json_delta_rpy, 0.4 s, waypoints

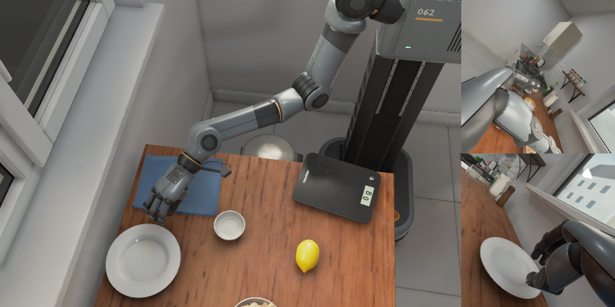R 566 -630 102, 44 -29 -85, 75 -40 53, 22, tips 17 28 124, 25 66 124, 6 66 125, -14 66 121. L 562 5 438, 27 -95 -13, -96 -28 -2, 96, tips 17 13 122, 29 -106 124, 6 -107 125, -18 -107 121. Camera 987 -325 1167, -50 -14 -85, -17 98 -6

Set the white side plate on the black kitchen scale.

{"right": {"position": {"x": 19.1, "y": -1.6, "z": -76.9}, "rotation": {"roll": 2.4, "pitch": -1.1, "yaw": -1.1}, "grip": 0.22, "thumb": {"thumb_x": -0.2, "thumb_y": 0.2, "thumb_z": -0.4}, "index": {"index_x": -0.2, "index_y": 0.2, "index_z": 0.0}, "middle": {"middle_x": 0.0, "middle_y": -0.1, "middle_z": -0.8}, "ring": {"ring_x": -0.4, "ring_y": -0.1, "ring_z": 0.0}}, "left": {"position": {"x": -0.3, "y": -0.5, "z": 0.1}}}
